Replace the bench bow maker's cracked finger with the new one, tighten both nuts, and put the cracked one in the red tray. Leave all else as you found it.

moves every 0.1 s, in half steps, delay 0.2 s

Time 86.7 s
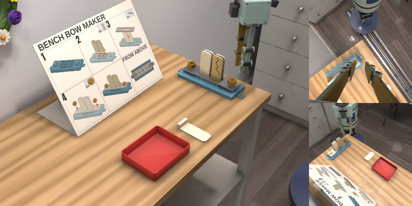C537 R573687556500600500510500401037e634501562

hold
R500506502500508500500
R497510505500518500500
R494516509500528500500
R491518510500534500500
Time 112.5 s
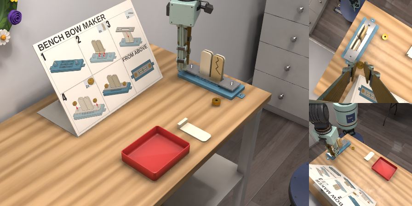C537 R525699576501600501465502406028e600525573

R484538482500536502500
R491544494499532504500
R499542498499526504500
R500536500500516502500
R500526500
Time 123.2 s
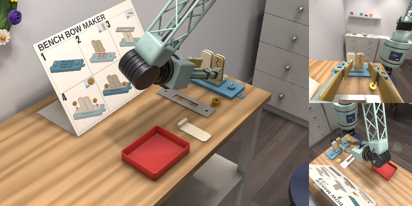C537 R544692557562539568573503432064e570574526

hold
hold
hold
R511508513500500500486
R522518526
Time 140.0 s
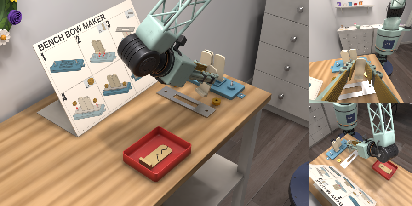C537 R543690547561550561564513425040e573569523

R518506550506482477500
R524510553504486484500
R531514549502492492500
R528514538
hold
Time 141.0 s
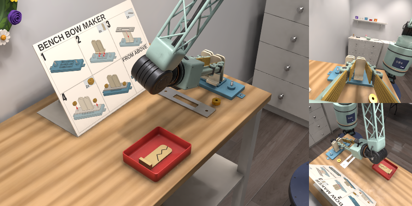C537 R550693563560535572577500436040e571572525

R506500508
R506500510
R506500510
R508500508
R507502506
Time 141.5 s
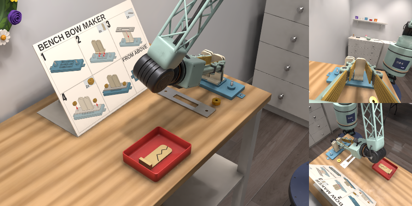C537 R551693565560535572577500436040e571571526

R503506503
R500510502
R500512502
R500500500
hold
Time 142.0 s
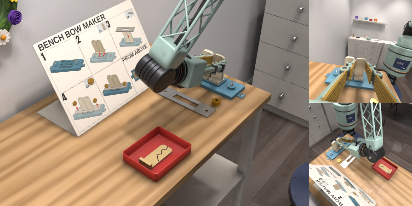C537 R552693566560535572577500436040e571571527

hold
hold
hold
hold
R500496500
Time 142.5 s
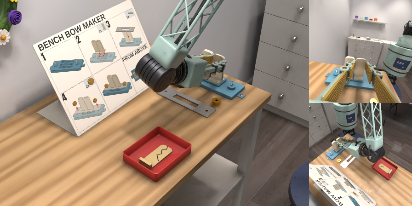C537 R552693566560535572577500436040e571571527

R500492500
hold
hold
hold
hold
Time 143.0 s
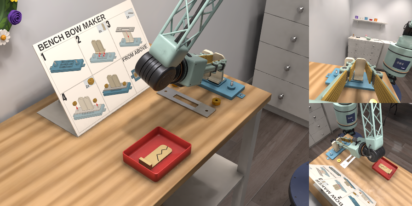C537 R552692566559535572577500436040e571570527

R499500498
R499502498
R498504500
R500508502
R500510500
R502512500
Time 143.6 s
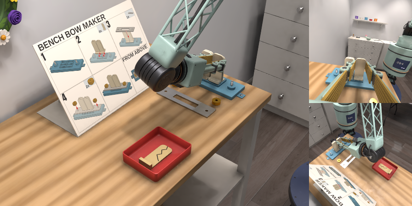C537 R552693566560535572577500436040e571571527

R500500500
hold
hold
hold
hold
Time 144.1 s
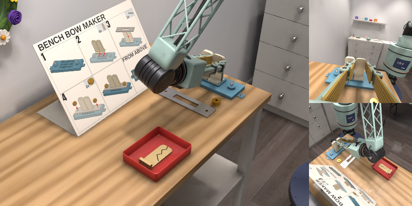C537 R552693566560535572577500436040e571571527

hold
R500496500
R500492500
hold
hold
hold
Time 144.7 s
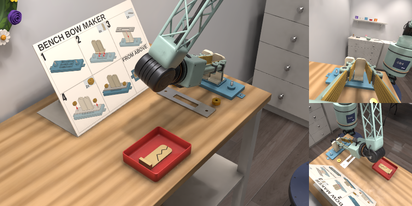C537 R552693566560535572577500436040e571570527

R502500500
hold
R501502502
R501504502
R501508502
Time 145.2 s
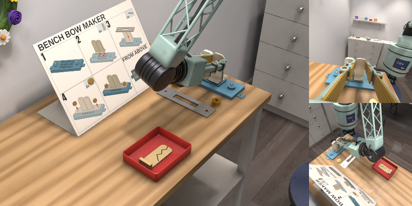C537 R552692566560535572577500436040e571570527

R500510500
R500512500
R500510500
hold
hold
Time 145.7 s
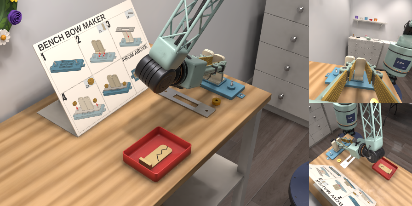C537 R552694566560535572577500436040e570572527

R500500500498500500523
hold
R500500498500500500500
hold
hold
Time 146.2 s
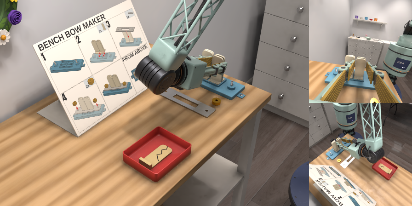C537 R552695566560535572577500436054e570572527

R489498487
R474496471
R471496468499506506500
R475498475499514514500
R481500485499522520500
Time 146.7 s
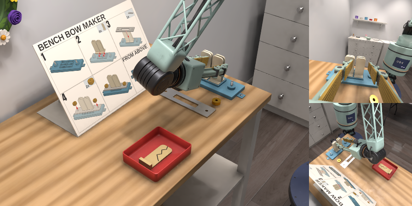C537 R549695562560535572577500436064e570574525

R481504485498526524500
R483504487497528528500
R481502485497528528500
R481502487495528528500
R481504487495528528500
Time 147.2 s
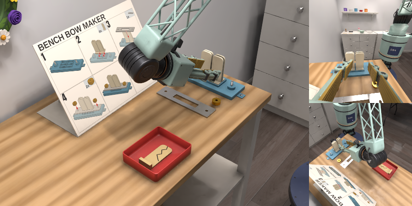C537 R544695558564547560563512423064e570571530

R483504487495530530500
R481504485495530530500
R481504487495528528500
R481502485495528528500
R481502487495528530500
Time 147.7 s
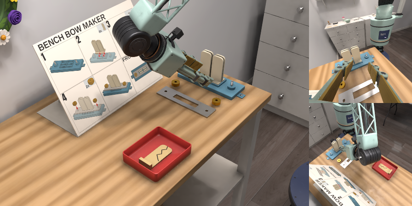C537 R539696554564564542537523410064e572564538

R480502489495530530500
R481502487495530530500
R481506485495528530500
R484506488497528530500
R486506490497528530500
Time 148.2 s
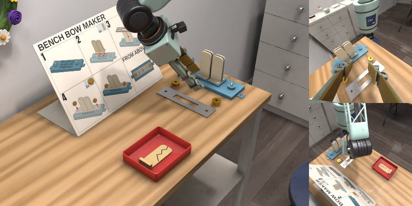C537 R534697550554580526506526404064e577553546

R486508490495528530500
R488510491495528530500
R489514493495528530500
R493514496497528530500
R495516497497528530500
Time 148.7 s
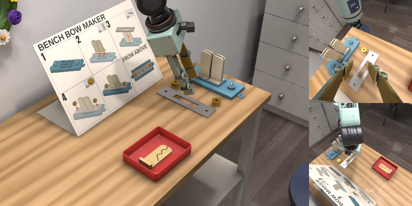C537 R530699548537592512475522406064e585542551

R497518497496526532500
R498520500497526530500
R498520500495526530500
R498520500496524526500
R500512500497518520500
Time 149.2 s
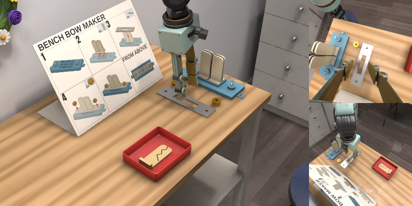C537 R529705547512599503446509416064e595530555

R500508498499510512500
hold
hold
hold
R500514502
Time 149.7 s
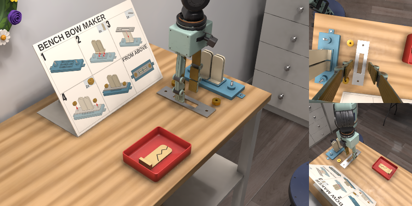C537 R528707547500600500436500423064e598528556

R498528501500502500500
R498534501
R500528500
hold
R500504500
